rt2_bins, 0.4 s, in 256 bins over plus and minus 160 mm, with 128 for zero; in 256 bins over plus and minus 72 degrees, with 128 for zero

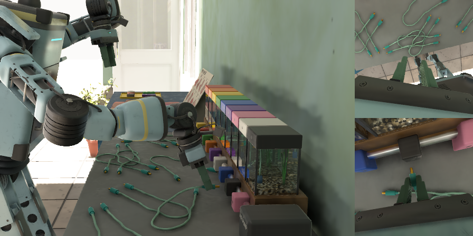R 579 -328 877, 38 0 -93, 0 -100 0, 12. L 278 145 1173, 19 -9 -98, -45 -89 0, 30. Base. Camera 419 -1527 1294, 6 98 -19, 100 -6 1

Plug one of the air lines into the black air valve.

0 131 125 128 128 128 128 254 128 128 128 128 128 128 185 128 128 128
